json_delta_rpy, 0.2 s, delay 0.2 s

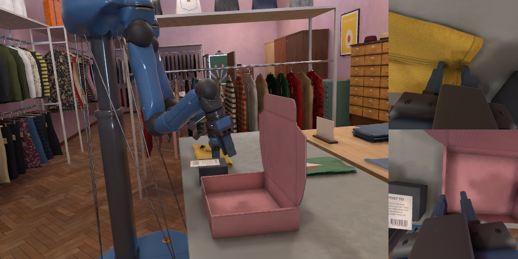R 370 -491 157, 29 0 -96, 25 -97 7, 29. L 367 -150 17, 0 -1 -100, 0 -100 1, 38. Base. Camera 203 -1455 430, 5 98 -19, 100 -7 -7

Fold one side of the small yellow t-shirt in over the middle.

{"left": {"grip": 0.30}}
